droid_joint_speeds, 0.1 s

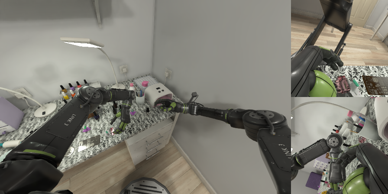R joints 78 28 -121 61 32 67 151, 498 -28 900, -59 78 19, 77 62 -17, 54, tips 15 12 125, 24 81 126, 6 82 125, -10 41 66, -22 39 59. L joints 83 12 -133 46 139 -114 -96, 390 235 800, -53 62 -58, 76 65 0, 56, tips 15 -11 125, 24 -82 125, 6 -82 126, -10 -40 66, -22 -39 60. Torso joints 355. Base. Head 7 42. Camera 107 10 1330, 73 9 -68, 12 -99 0

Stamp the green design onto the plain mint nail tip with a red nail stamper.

[0.00, 0.00, 0.00, 0.00, 0.00, 0.00, 0.00, 0.44, 0.000, 0.000, 0.000, 0.000, 0.000, 0.000, 0.000, 0.000, 0.000, 0.000, 0.000, 0.000, 0.000, 0.000, 0.000, -0.22, -0.01, 0.03, -0.08, -0.20, 0.02, -0.27, 0.42, 0.000, 0.000, 0.000, 0.000, 0.000, 0.000, 0.000, 0.000, 0.000, 0.000, 0.000, 0.000, 0.000, 0.000, 0.000, 0.000, 0.000, 0.000, 0.00, 0.00, 0.00]
